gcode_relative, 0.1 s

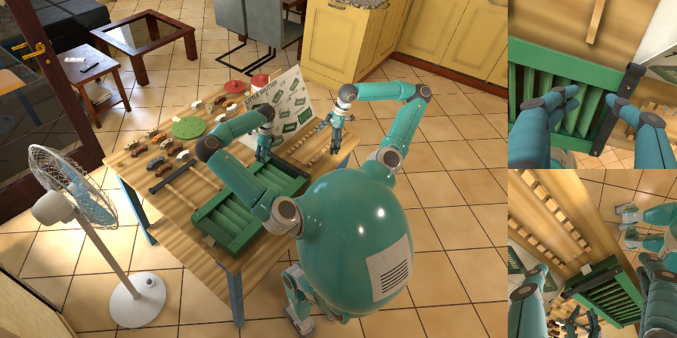R 357 -186 175, 5 19 -98, -97 24 0, 126, tips 0 -75 145, 12 74 146, -12 74 147. L 463 61 110, 0 0 -100, 54 -84 0, 38, tips 0 28 145, 12 -27 147, -12 -27 147. Base. Camera -371 607 1122, 58 -34 -74, -51 -86 0

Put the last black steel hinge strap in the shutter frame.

T2 G91 G1 X9.3 Y22.4 Z-0.7 A0.0 B0.2 C4.1 S38.0
